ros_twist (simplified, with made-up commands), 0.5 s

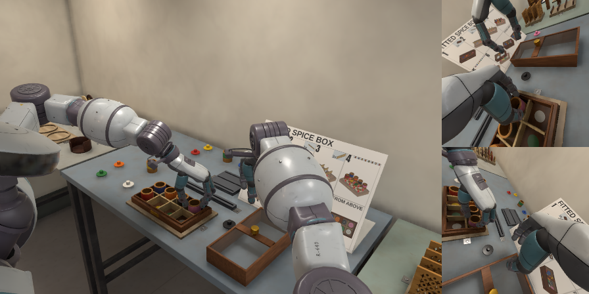R 773 110 944, 0 0 -100, 45 89 1, 52, tips 21 22 154, 34 94 155, 9 94 155. L 659 252 860, 0 1 -100, -90 45 1, 34, tips 21 -29 154, 30 -83 155, 6 -85 155. Base. Camera 238 -608 1511, 47 77 -43, 86 -51 1

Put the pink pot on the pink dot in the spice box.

right_twist: {linear: {x: 0.000, y: 0.000, z: 0.000}, angular: {x: 0.00, y: 0.00, z: 0.00}}
right_gripper: {position: 0.052}
right_thumb: {thumb_x: 0.000, thumb_y: 0.000, thumb_z: 0.000}
right_index: {index_x: 0.000, index_y: 0.000, index_z: 0.000}
right_middle: {middle_x: 0.000, middle_y: 0.000, middle_z: 0.000}
left_twist: {linear: {x: 0.000, y: 0.001, z: 0.000}, angular: {x: 0.00, y: 0.00, z: 0.00}}
left_gripper: {position: 0.044}
left_thumb: {thumb_x: 0.000, thumb_y: 0.016, thumb_z: 0.000}
left_index: {index_x: 0.000, index_y: -0.015, index_z: 0.000}
left_middle: {middle_x: 0.000, middle_y: -0.015, middle_z: 0.000}
cmd_vel: {linear: {x: 0.000, y: 0.000}, angular: {z: 0.000}}
